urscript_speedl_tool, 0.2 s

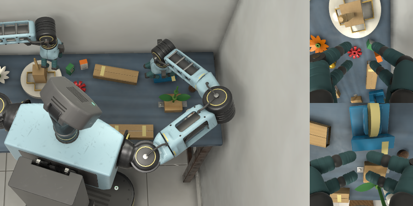R 147 1788 814, 2 100 8, 99 -3 12, 13, tips 19 -14 110, 19 14 109, -19 14 109, -19 -14 109. L -251 1716 823, 0 100 0, 16 0 99, 31, tips 19 24 131, 19 -23 131, -19 -24 131, -19 23 131. Base. Camera 2667, 7 93 36, 100 -7 0

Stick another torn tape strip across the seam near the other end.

speedl(in_tool([-0.061, 0.115, 0.033, 0.06, -0.13, -0.14]), a=5) # right
rq_move(226) # right
set_thumb([0.000, 0.000, 0.000]) # right
set_index([0.000, 0.000, 0.000]) # right
set_middle([0.000, 0.000, 0.000]) # right
set_ring([0.000, 0.000, 0.000]) # right
speedl(in_tool([-0.002, 0.000, 0.000, 0.00, 0.00, 0.00]), a=5) # left
rq_move(184) # left
set_thumb([0.000, 0.000, 0.000]) # left
set_index([0.000, 0.000, 0.000]) # left
set_middle([0.000, 0.000, 0.000]) # left
set_ring([0.000, 0.000, 0.000]) # left
set_base([0.000, 0.000, 0.00])
